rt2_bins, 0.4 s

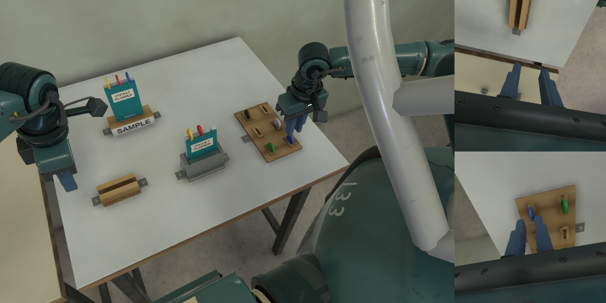R 443 -190 865, 0 1 -100, 1 100 1, 16. L 457 327 984, 1 11 -99, -100 1 -1, 30. Base. Camera 53 215 1492, 52 -28 -81, -46 -89 2

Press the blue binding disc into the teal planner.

0 128 129 110 128 128 128 219 128 128 128 128 128 128 186 128 128 128
